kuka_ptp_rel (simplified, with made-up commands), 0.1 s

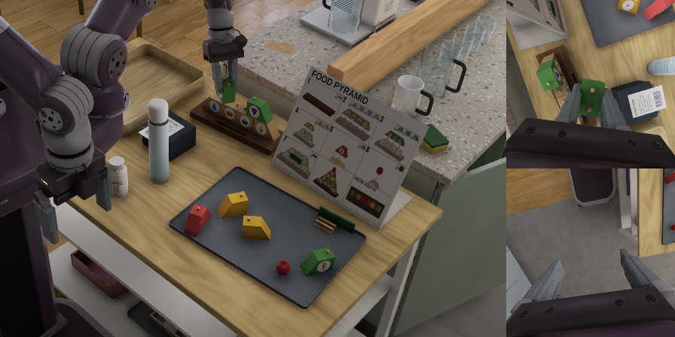R joints -22 -4 21 110 0 54 22, 341 -71 432, 0 0 -100, 0 100 0, 94. L joints 104 57 20 65 20 53 38, 9 634 179, 31 -14 -94, -41 -91 0, 33. Torso joints 771. Base. Camera 1055 -531 1284, -47 59 -66, 74 67 7

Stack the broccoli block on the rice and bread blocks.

L: PTP_REL {A1 0.16, A2 1.15, A3 -0.73, A4 -1.22, A5 1.02, A6 -0.88, A7 5.98}
L: GRIP(26.6)
